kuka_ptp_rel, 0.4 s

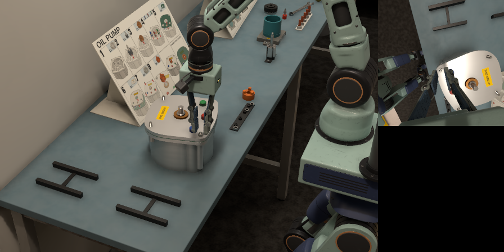R joints 1 14 19 124 -8 43 -71, 392 100 167, 0 -1 -100, 100 7 0, 21. Torso joints 387. Base. Camera -125 1283 1101, 34 -73 -59, -91 -42 -1

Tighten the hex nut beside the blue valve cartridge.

PTP_REL {A1 7.72, A2 0.91, A3 8.53, A4 -0.08, A5 -2.91, A6 0.09, A7 -45.35}
